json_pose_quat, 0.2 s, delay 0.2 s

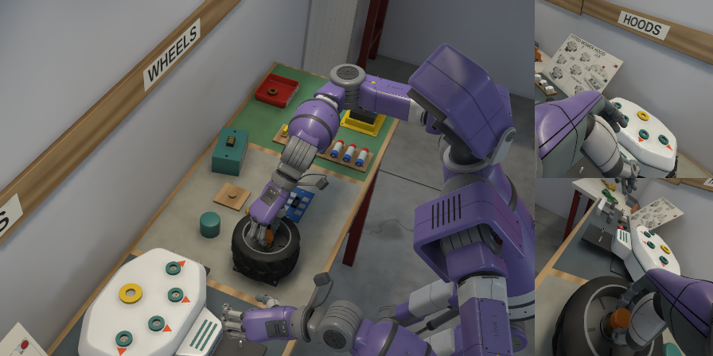R 482 77 964, 0 -1 -100, 53 85 0, 24, tips 14 26 124, 25 66 125, 5 66 125, -10 41 59. L 479 369 1091, 50 -65 -57, -79 -61 -1, 53, tips 15 -13 124, 21 -81 125, 4 -81 125, -13 -81 122. Base. Camera 369 1076 2149, 9 -71 -70, -98 -19 7
{"right": {"position": [0.482, 0.077, 0.964], "rotation": [0.002, 0.278, 0.961, -0.003], "gripper": 0.024, "thumb": [0.014, 0.026, 0.124], "index": [0.025, 0.066, 0.125], "middle": [0.005, 0.066, 0.125], "ring": [-0.010, 0.041, 0.059]}, "left": {"position": [0.479, 0.369, 1.091], "rotation": [0.203, 0.794, -0.394, 0.416], "gripper": 0.053, "thumb": [0.015, -0.013, 0.124], "index": [0.021, -0.081, 0.125], "middle": [0.004, -0.081, 0.125], "ring": [-0.013, -0.081, 0.122]}, "base": [0.000, 0.000, 0.000]}

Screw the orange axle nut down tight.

{"right": {"rotation": [0.002, 0.641, 0.767, -0.002], "gripper": 0.010, "thumb": [0.018, 0.057, 0.113], "index": [0.022, 0.050, 0.120], "middle": [0.005, 0.049, 0.118], "ring": [-0.010, 0.042, 0.057]}, "left": {"thumb": [0.015, -0.012, 0.124], "middle": [0.004, -0.080, 0.125], "ring": [-0.013, -0.082, 0.121]}}
